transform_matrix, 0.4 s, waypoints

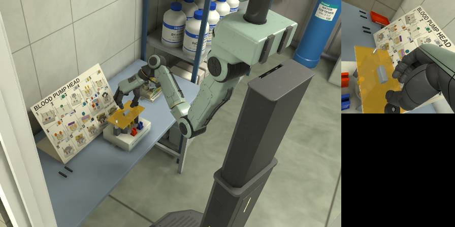R 539 69 163, 4 8 -100, 41 91 9, 31, tips 25 32 148, 31 82 149, 8 82 150, -13 48 80. Base. Camera -441 811 1257, 50 -54 -68, -67 -74 10
matrix: -0.912 0.408 0.037 0.539 0.410 0.909 0.077 0.069 -0.002 0.085 -0.996 0.163; gripper: 0.031; thumb: 0.025 0.032 0.148; index: 0.031 0.082 0.149; middle: 0.008 0.082 0.150; ring: -0.013 0.048 0.080
base: 0.000 0.000 0.000

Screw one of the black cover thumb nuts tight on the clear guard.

matrix: -0.915 0.403 0.039 0.555 0.405 0.911 0.079 0.038 -0.004 0.088 -0.996 0.163; gripper: 0.030; thumb: 0.016 0.033 0.148; index: 0.031 0.083 0.150; middle: 0.008 0.083 0.150
base: 0.000 0.000 0.001
